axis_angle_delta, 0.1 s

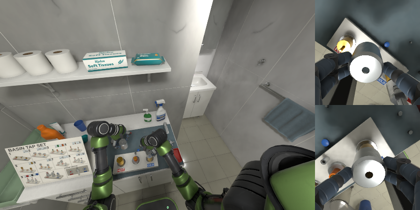R 422 -18 1073, 0 -2 -100, -54 -84 2, 43, tips 0 -30 145, 12 30 147, -12 31 146. L 481 141 1148, 0 1 -100, 53 -85 -1, 44, tips 0 30 145, 12 -31 147, -12 -32 147. Base. Camera 114 -16 1792, 71 -14 -69, -19 -98 0

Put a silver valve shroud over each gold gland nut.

right position: 0.0 0.0 -0.1; rotation: -0.39 -0.92 -0.02 0.1; gripper: 2.8; thumb: 0.0 1.5 -0.4; index: 0.0 -1.4 -0.3; middle: 0.0 -1.4 -0.3
left position: -4.5 4.2 -2.1; rotation: 0.10 0.48 -0.87 1.2; gripper: 2.9; thumb: 0.0 -1.6 -0.4; index: 0.0 1.5 -0.3; middle: 0.0 1.4 -0.3
base: 0.0 0.0 0.0
